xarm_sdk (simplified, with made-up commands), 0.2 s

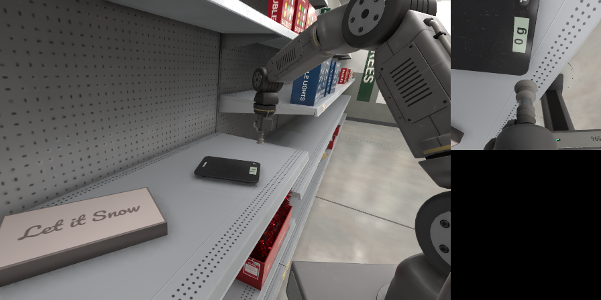R 570 192 130, -1 0 -100, 16 -99 0, 40. Base. Camera -161 333 368, 94 -4 -34, -2 -100 6
arm.set_servo_cartesian([570.0, 191.5, 130.1, -179.9, 0.4, 9.5])
arm.set_gripper_position(850)
base.move(0.0, 0.0, 0.0)

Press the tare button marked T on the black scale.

arm.set_servo_cartesian([606.6, 192.0, 93.6, -179.9, 0.4, 11.4])
